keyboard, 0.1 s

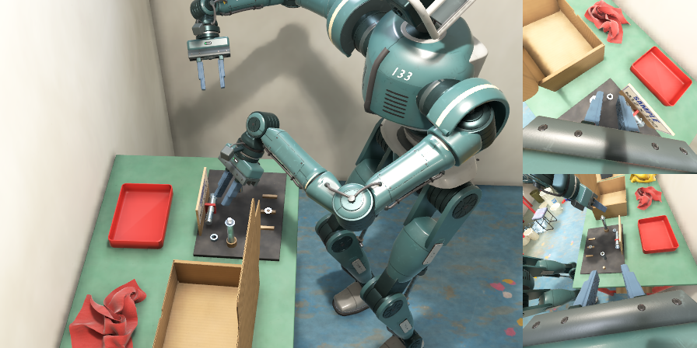R -158 1162 1428, 9 66 -74, -99 4 -9, 40. L -123 1246 1103, -48 81 -34, -56 2 83, 25. Base. Camera 1413, -2 73 69, 100 2 0

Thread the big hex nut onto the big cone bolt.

L> a2 f10 w4 k2 q2 j3
